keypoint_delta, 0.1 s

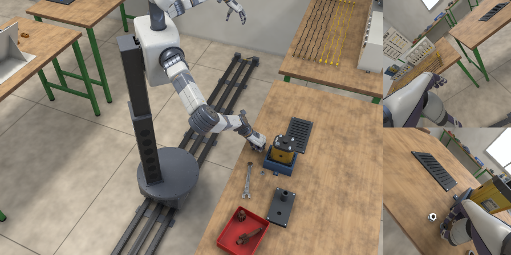R 294 1356 1121, 0 100 0, 99 0 -15, 5, tips 15 32 124, 16 60 125, 6 44 74, -10 40 66, -21 39 59. L 254 1155 2054, 0 100 0, -92 0 39, 96, tips 15 10 123, 21 -103 125, 4 -104 126, -13 -104 122, -29 -103 103. Base. Camera 1372, -2 73 69, 100 3 0

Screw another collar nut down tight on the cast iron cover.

R500500500505500499495500501t501515495i502487495m500500497r500500497l501500497 L500500500t500500500i500500500m500500500r500500500l500500500 B500500500
